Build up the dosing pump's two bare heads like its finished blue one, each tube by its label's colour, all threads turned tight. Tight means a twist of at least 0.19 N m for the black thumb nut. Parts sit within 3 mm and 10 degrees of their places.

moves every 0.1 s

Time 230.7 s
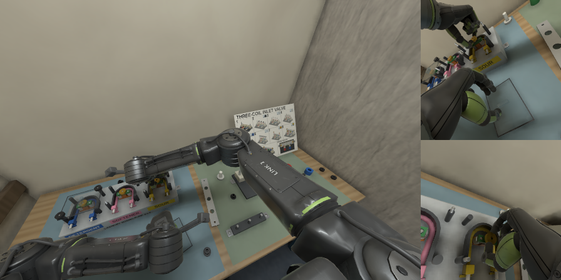C538 R444630343500600499498501600010t518529607i518563608m507544565r490543557l478541552e519563325 L469635298500600501557501418032t515478625i523431626m506431625r490460566l479461560e408595264

Rt500501499i501494497 Lt500497500i500503500m500504500
Lt500496500
Lt500497499i500503499m500503499r500500499
Rt499503499i501493496 L501502500t500498500i500501500m500501500r499500500
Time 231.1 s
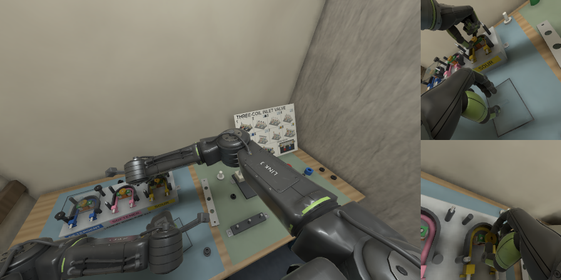C538 R444630343500600499498501600010t518529607i518563608m507544565r490543557l478541552e519563325 L469635298500600501557501418023t515472624i523435625m506435625r490460566l479461560e408595264

R500501499t500506498i502490495 L501511500500499500500r500500501
R500502499t500505498i502492496 L501520499
Rt500502499i500498499 L501522499
Rt500499500i500502500 L501518499t500494500i500506500m500505500
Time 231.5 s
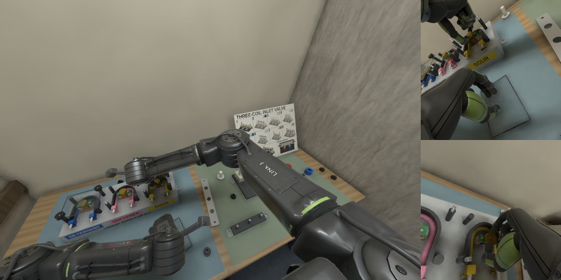C538 R443631342500600499498501600010t518529607i518563608m507544565r490543557l478541552e519564325 L469643298500600501557501418022t515472625i523435626m506435625r490460567l479461560e408598262

R501497499t500496501i499504500 L501512499r500500499
R501494499t499494501i499506500m500500501 L500507499t500494500i500506500m500506500
R501481499t499494500i499506500m500499505r500498503l501498502 L501503500t500495500i500506500m500506500
R506470499500501500500t499498499m500500506r500497504l501498503 Lt500495500i500506500m500506500
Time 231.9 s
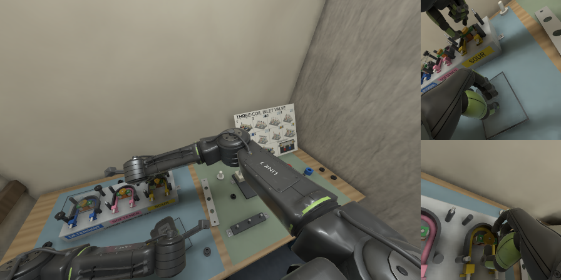C538 R443627342500600499498501600018t517523608i517569608m507544566r490542558l478541552e520562325 L469647298500600501557501418008t515465625i524442626m506442626r490460566l479461560e408599261

R521466498500505500500i500501500m500500506r500499506l500499505 L501499499t500495500i500507500m500506500
R539470497500509500500t500505499i500497500m500500505r500500506l500499506 Lt500496499i500503499m500502499
R555483496500513500500t500504499i501497499l500500504e539488513 Lt501489496i499505497m500504497r500500498l500500498
R565495495500516500500t500504500i500496500e545494511 L501498499t502482493i498508496m499506496r500500497e499496503
